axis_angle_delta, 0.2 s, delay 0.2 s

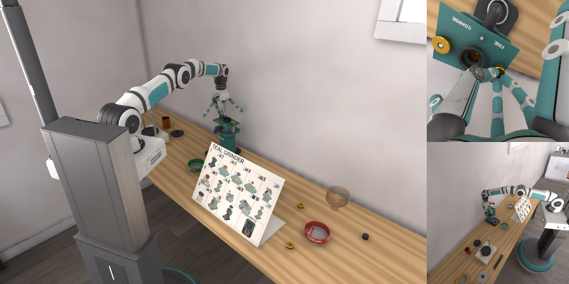R 805 -84 246, 0 0 -100, 82 57 0, 7, tips 0 -11 147, 110 -35 132, 7 10 147, -7 9 147, -112 -37 130. Base. Camera -662 -685 983, 78 35 -51, 39 -92 -4

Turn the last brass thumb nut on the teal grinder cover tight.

position: 0.0 0.0 -0.3; rotation: -0.09 0.11 -0.99 1.7; gripper: 0.7; thumb: 0.0 0.0 0.0; index: 0.4 -0.1 -0.4; middle: -0.1 0.0 0.0; ring: 0.1 0.0 0.0; little: -0.2 0.0 -0.2
base: 0.0 0.0 0.0
